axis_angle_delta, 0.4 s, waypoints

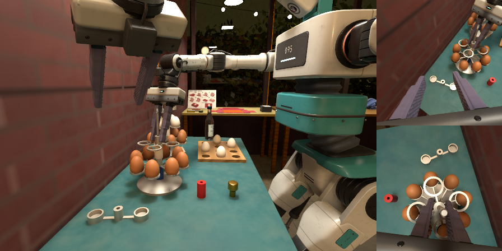R 587 75 165, 17 30 -94, 87 -49 0, 24. L 608 347 316, 38 -60 -71, -84 -54 0, 59. Base. Camera 483 698 339, 1 -98 -21, -100 0 -1

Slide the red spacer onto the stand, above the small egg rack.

right position: -0.2 -0.2 0.2; gripper: 4.7
left position: 0.1 0.0 0.0; rotation: 0.19 -0.20 -0.96 0.5
base: 0.1 0.1 0.0
